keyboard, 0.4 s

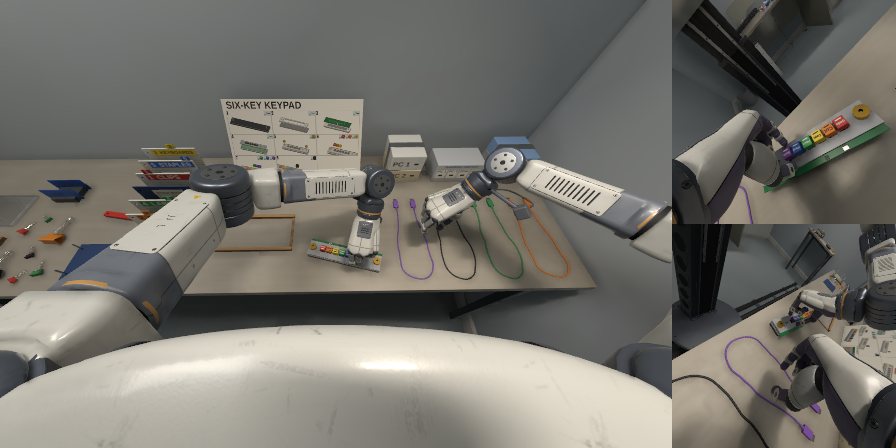R 269 537 318, 0 100 0, -97 0 -26, 16, tips 14 25 124, 15 69 125, 6 44 74, -10 40 66, -22 39 59. L 54 586 264, 0 100 0, 22 0 98, 15, tips 15 -25 124, 15 -68 125, 7 -42 67, -10 -40 60, -22 -40 54. Base. Head 0 58. Camera 629, 0 85 53, 100 0 0

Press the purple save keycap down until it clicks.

R> x1 L> d1 r8 w1 index 0 1 0 middle 0 1 1 ring 0 1 1 little 1 2 4
